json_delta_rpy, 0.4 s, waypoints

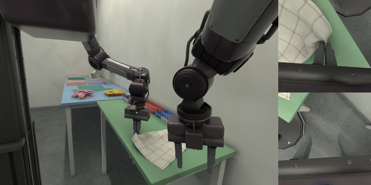R 328 -271 127, 17 1 -98, 69 -71 12, 57. L 331 75 41, 0 0 -100, -75 67 0, 3. Base. Camera 70 -486 365, 42 88 -21, 91 -42 3

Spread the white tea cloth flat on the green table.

{"right": {"position": {"x": -0.2, "y": 0.1, "z": 0.1}, "rotation": {"roll": 0.0, "pitch": -0.1, "yaw": 0.0}}, "left": {"position": {"x": -2.0, "y": 37.1, "z": 0.1}, "rotation": {"roll": 0.1, "pitch": 0.1, "yaw": -12.8}, "grip": 0.04}, "base": {"forward": -0.1, "left": 0.2, "turn_left": 0.0}}
